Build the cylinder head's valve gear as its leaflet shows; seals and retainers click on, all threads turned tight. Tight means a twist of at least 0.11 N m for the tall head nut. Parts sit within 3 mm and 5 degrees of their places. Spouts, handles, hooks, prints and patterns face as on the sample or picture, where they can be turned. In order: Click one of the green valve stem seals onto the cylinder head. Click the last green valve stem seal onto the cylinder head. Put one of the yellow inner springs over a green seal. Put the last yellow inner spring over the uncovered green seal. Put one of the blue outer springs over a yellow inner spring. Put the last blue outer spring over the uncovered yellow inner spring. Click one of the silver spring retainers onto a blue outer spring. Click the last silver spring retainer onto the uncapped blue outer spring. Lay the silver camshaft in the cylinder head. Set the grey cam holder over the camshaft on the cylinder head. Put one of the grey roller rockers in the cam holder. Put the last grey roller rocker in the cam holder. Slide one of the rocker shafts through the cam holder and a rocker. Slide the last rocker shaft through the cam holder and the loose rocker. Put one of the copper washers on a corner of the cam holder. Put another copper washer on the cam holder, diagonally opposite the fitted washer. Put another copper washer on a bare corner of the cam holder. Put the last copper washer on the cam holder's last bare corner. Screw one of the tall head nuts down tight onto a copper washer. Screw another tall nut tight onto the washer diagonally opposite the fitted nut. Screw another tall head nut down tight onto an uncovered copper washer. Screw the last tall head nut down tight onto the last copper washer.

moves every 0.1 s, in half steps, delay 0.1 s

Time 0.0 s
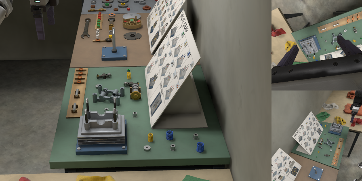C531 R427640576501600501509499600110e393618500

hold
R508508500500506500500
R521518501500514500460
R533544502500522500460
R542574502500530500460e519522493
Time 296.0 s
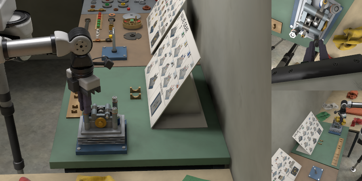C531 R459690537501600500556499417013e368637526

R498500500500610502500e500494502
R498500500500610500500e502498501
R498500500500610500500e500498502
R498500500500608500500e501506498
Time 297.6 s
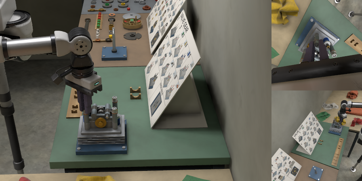C531 R459690537501600500427501569013e368637526

hold
hold
R498498500502502501510
R498498500502502501507
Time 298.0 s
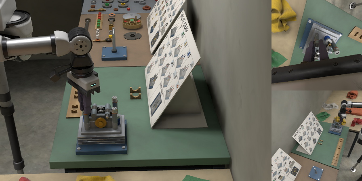C531 R459690537501600499438501579013e368636527

hold
hold
R500498500
R500480500
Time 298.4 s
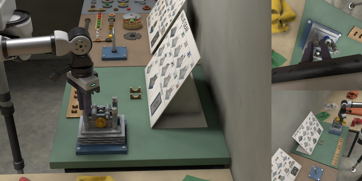C531 R458690537501600500439500579020e368636526

R498458500500500500535e499492504
R487440499e493496504
R477432498e483496506
R472440497e481502505
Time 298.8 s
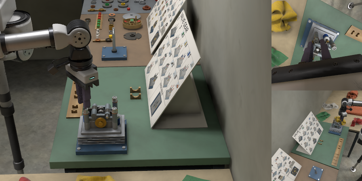C531 R457683537501600500439500579027e368634527

R475454498e483504504
R485476500
hold
hold
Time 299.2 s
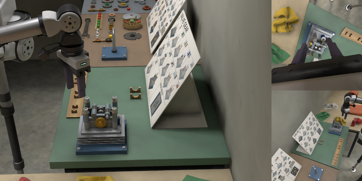C531 R452673536501600500439500579055e364635528

R500500500
hold
hold
hold
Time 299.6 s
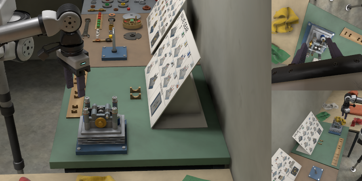C531 R452673537501600501439500579055e364634528

hold
hold
hold
hold
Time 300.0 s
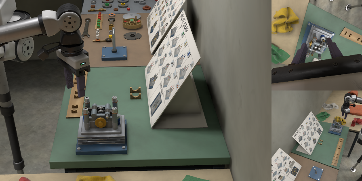C531 R452672537501600501439500579055e364634528

done
